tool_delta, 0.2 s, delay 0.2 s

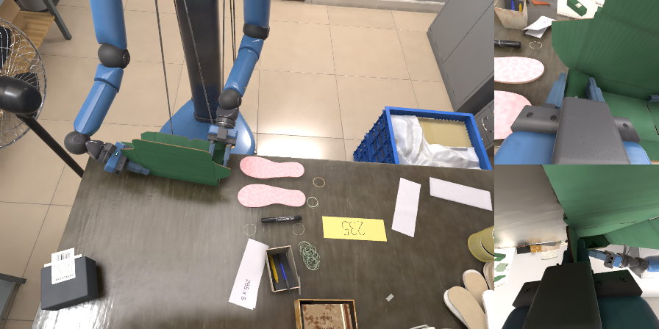R -305 937 474, 85 50 -15, 15 4 99, 7. L -59 893 479, -17 39 -91, -98 -8 16, 41. Base. Camera 973, 4 88 47, 100 -5 0

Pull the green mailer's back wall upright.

R502500502501500499493 L529505455503471506509 B500500500
